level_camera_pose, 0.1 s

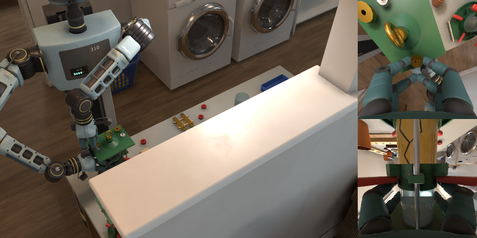R -280 1188 989, 81 21 54, -56 0 83, 68, tips 19 -42 131, 19 43 131, -19 38 131, -19 -38 131. L -339 1104 958, 0 100 0, 11 0 -99, 17, tips 19 15 130, 19 -18 131, -19 -5 126, -19 4 126. Base. Camera 1343, -1 71 70, 100 2 0
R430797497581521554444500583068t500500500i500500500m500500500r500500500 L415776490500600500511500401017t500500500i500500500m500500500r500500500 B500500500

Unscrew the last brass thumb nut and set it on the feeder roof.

R430797497581521555444500583053t499534494i503451482m503454482r503546483 L415776489500600500521500402002t500467480i500547462m500533473r500468473
